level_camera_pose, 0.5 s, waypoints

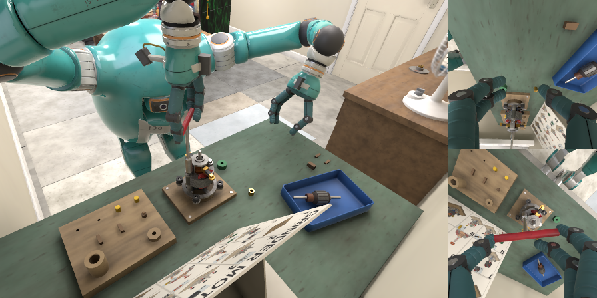R -53 279 406, 2 100 -1, 22 1 98, 73, tips 0 -48 145, 12 58 146, -12 25 144. L 198 395 588, -32 91 -27, 64 0 -77, 49, tips 0 34 146, 12 -33 147, -12 -33 147. Base. Camera 526, 4 65 76, 100 -7 0
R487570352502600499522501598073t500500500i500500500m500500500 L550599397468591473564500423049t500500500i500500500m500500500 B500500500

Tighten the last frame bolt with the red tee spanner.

R486570352504600497555500583057t500521498i500464498 L550599397468591473564500423050i500499500 B501499500
